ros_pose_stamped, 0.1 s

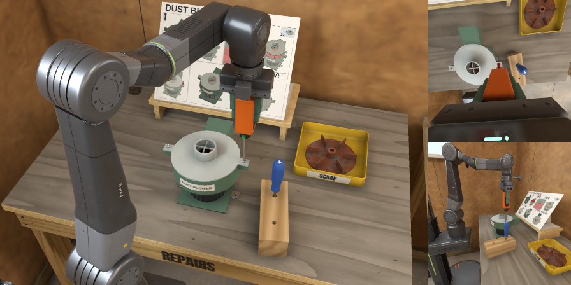R 448 -197 308, 0 0 -100, 0 -100 0, 42. Base. Camera -324 -365 997, 68 22 -70, 28 -96 -3
pose: {position: {x: 0.4483, y: -0.1974, z: 0.3080}, orientation: {x: 1.000, y: 0.000, z: -0.001, w: 0.001}}
gripper: {position: 0.0418}
base: {forward: 0.0000, left: 0.0000, turn_left: 0.000}

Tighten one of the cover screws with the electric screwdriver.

pose: {position: {x: 0.4481, y: -0.1973, z: 0.2995}, orientation: {x: 1.000, y: -0.001, z: -0.003, w: 0.000}}
gripper: {position: 0.0318}
base: {forward: 0.0000, left: 0.0001, turn_left: 0.000}
